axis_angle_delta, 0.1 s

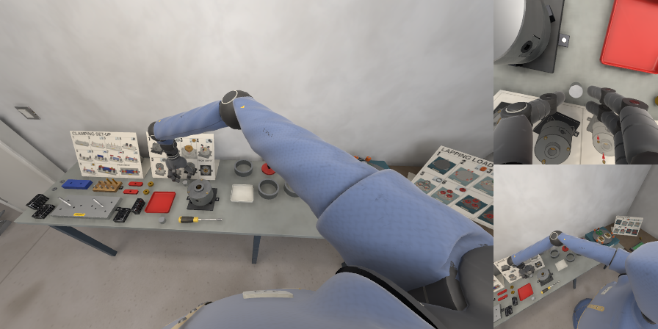R 846 230 68, 0 0 -100, 11 99 0, 38, tips 0 -31 176, 15 29 178, -15 30 178. Base. Head -12 46. Camera 138 -18 856, 68 -14 -72, -21 -98 0

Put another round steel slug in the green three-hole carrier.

position: 0.0 0.0 -0.8; rotation: 0.25 -0.96 -0.10 0.1; gripper: 3.8; thumb: 0.0 0.1 0.0; index: 0.0 0.1 0.0; middle: 0.0 0.0 0.0
base: 0.0 0.0 0.0
head: 0.2 0.1
